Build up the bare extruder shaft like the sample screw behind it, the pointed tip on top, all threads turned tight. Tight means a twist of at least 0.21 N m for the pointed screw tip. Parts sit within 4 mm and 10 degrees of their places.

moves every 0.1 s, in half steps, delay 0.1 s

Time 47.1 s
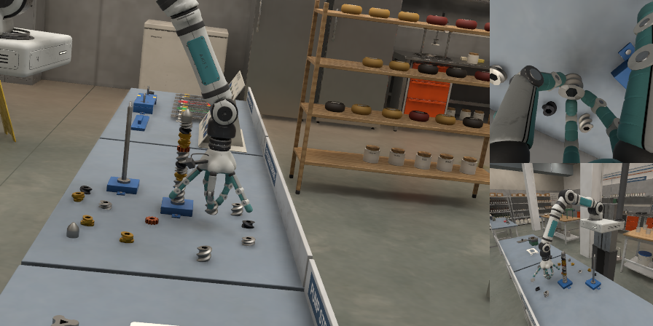C515 R496654716500600500517500599029t500474646i606466635m513518647r488516646l396466637e439506710

R406438493500506500500t500508496m496493496r503495497l502501502
R406440493501506503500
R407440495501506503500l499500499
R408440505499508502500
R411440519500510500500r503495498l501500501
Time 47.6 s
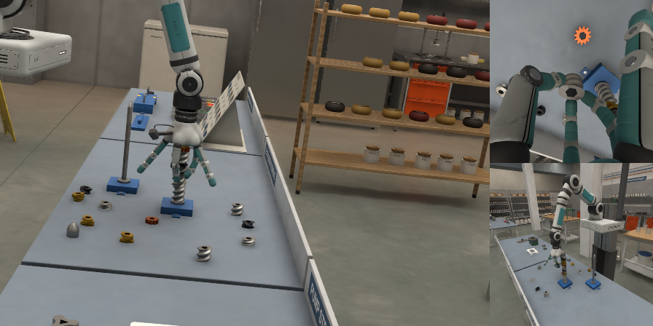C515 R472637714500600500523500597029t500475646i600467640m512518646r488516646l400468640e428482710

R416438531502510501500l504501502
R420438540501510503500
R428438550499512502500
R434440559500514500500l503501502
R444440569502514501500l504501502
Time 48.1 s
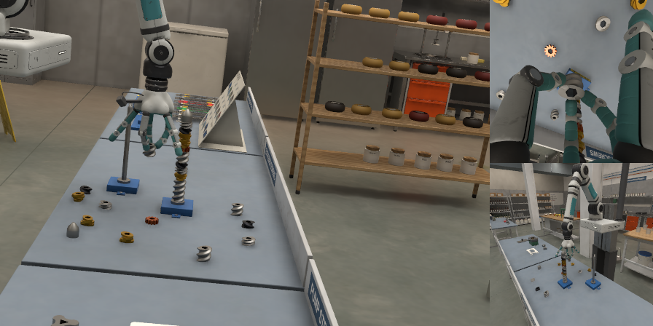C515 R448619725501600499534500594029t500475646i600468640m512518646r488516646l405469642e411464715

R454440577501514503500
R464442583501516503500
R470444589502516501500
R471442590502516501500l502501501
R470442592502516501500
